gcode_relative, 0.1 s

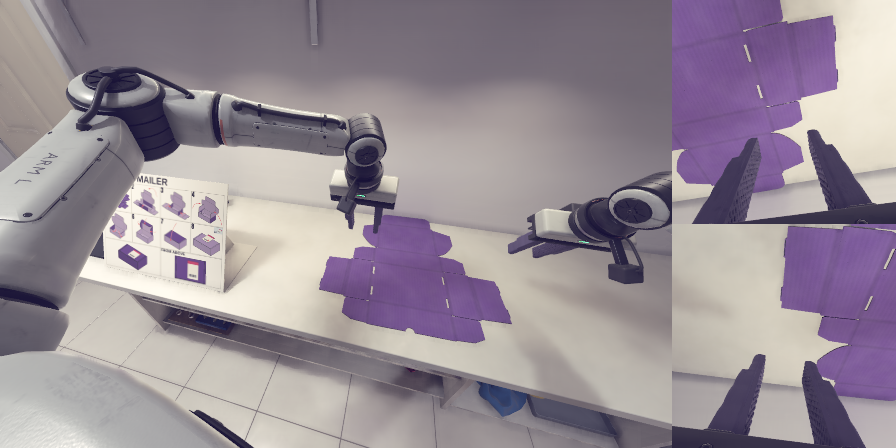R 686 -193 172, 52 11 -85, -20 98 1, 40. L 582 173 193, 36 7 -93, -18 98 0, 51. Base. Head 26 38. Camera 148 38 549, 71 35 -62, 44 -90 0

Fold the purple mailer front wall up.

T1 G91 G1 X17.3 Y12.1 Z-9.4 A0.3 B-0.7 C0.5 S40.4
T2 G91 G1 X10.9 Y18.7 Z-10.3 A0.1 B-0.2 C0.9 S40.0
